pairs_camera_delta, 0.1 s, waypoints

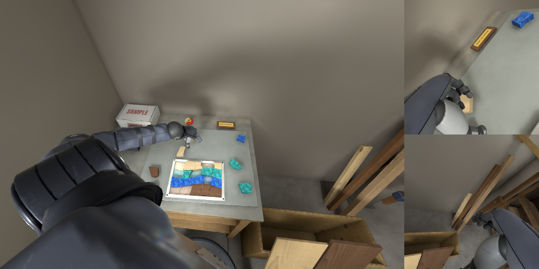R 559 173 244, 0 64 77, 64 -59 49, 96, tips 15 -12 123, 21 106 124, 4 106 125, -13 107 122, -28 104 102. L -57 42 838, -1 65 76, -42 69 -59, 36, tips 15 -11 125, 15 -82 126, 6 -43 74, -10 -40 65, -22 -39 58. Head 40 50. Camera 736, 0 -64 -77

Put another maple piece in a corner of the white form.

R: position x=+1 y=+0 z=+0 | L: position x=-20 y=-47 z=+44 rotation rx=+0.2 ry=+10.3 rz=+12.0 grip=+1 thumb thumb_x=+0 thumb_y=+0 thumb_z=+0 middle middle_x=+0 middle_y=+0 middle_z=+0 ring ring_x=+0 ring_y=+0 ring_z=+1 little little_x=+0 little_y=+0 little_z=+1 | head pan=-0.4 tilt=+0.0
